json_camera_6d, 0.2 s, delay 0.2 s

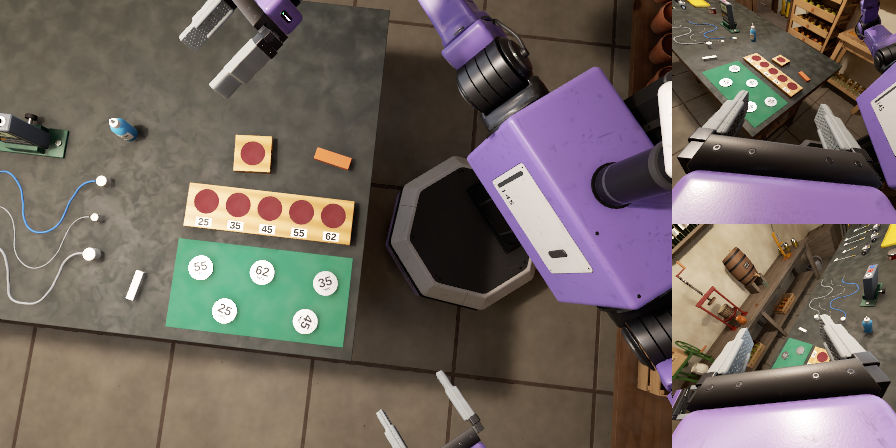R -160 -205 608, -73 65 21, -50 -72 48, 94. L 115 259 717, -49 -74 46, 84 -54 5, 94. Camera 991, 0 -11 -99
{"right": {"position": [-0.160, -0.205, 0.608], "rotation": [-0.466, -0.243, -0.851, -0.502, -0.719, 0.481], "gripper": 0.094}, "left": {"position": [0.115, 0.259, 0.717], "rotation": [-0.210, -0.411, -0.887, 0.843, -0.535, 0.048], "gripper": 0.094}}

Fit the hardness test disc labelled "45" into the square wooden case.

{"right": {"position": [-0.145, -0.158, 0.624], "rotation": [-0.479, -0.170, -0.861, -0.533, -0.723, 0.439], "gripper": 0.094}, "left": {"position": [0.115, 0.259, 0.717], "rotation": [-0.211, -0.411, -0.887, 0.843, -0.536, 0.048], "gripper": 0.094}}
